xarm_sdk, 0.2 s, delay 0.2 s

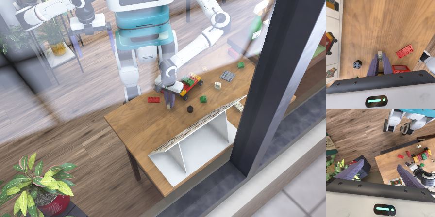R 377 -228 372, 0 0 -100, 0 100 0, 128. L 457 60 31, 0 0 -100, -63 -78 0, 15. Base. Camera 1348 -73 1215, -59 6 -81, 17 98 -5
right.set_servo_cartesian([376.8, -227.6, 371.9, 180.0, 0.0, 180.0])
right.set_gripper_position(850)
left.set_servo_cartesian([457.1, 60.3, 30.7, -179.9, 0.0, -38.7])
left.set_gripper_position(99)
base.move(0.0, 0.0, 0.0)

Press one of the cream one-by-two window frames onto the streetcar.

left.set_servo_cartesian([443.0, 69.8, 98.0, -179.8, -0.2, -40.8])
left.set_gripper_position(51)
base.move(0.0, -0.1, 0.0)
